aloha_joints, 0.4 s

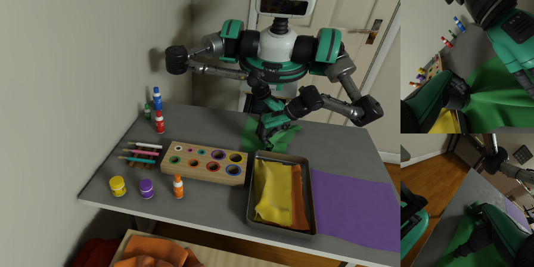R joints 99 38 -95 131 81 -49 2, 316 53 15, 0 0 -100, -3 100 0, 91, tips 15 -6 125, 21 96 126, 4 104 125, -12 95 122, -28 96 107. L joints 66 36 -46 106 85 -84 -32, 478 43 50, 0 0 -100, -2 100 0, 0, tips 12 -48 121, 20 -55 126, 4 -57 126, -13 -49 121, -28 -51 110. Torso joints 165. Base. Camera 1244 30 630, -75 -24 -61, -32 95 1
[1.153, 0.622, -0.808, 1.848, 1.487, -1.462, -0.563, 0.00, 0.012, -0.048, 0.121, 0.020, -0.055, 0.126, 0.004, -0.057, 0.126, -0.013, -0.049, 0.121, -0.028, -0.051, 0.110, 1.731, 0.669, -1.658, 2.289, 1.415, -0.863, 0.040, 0.95, 0.015, -0.006, 0.125, 0.021, 0.096, 0.126, 0.004, 0.104, 0.125, -0.012, 0.095, 0.122, -0.028, 0.096, 0.107, 0.165, 0.000, 0.000, 0.000]

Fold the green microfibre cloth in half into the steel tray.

[1.152, 0.623, -0.807, 1.848, 1.488, -1.461, -0.563, 0.00, 0.020, -0.076, 0.105, 0.020, -0.034, 0.116, 0.005, -0.044, 0.120, -0.013, -0.050, 0.121, -0.028, -0.051, 0.110, 1.730, 0.654, -1.662, 2.284, 1.407, -0.870, 0.053, 0.94, 0.015, -0.006, 0.125, 0.021, 0.096, 0.126, 0.004, 0.102, 0.126, -0.012, 0.094, 0.122, -0.028, 0.095, 0.107, 0.165, 0.000, 0.000, 0.000]
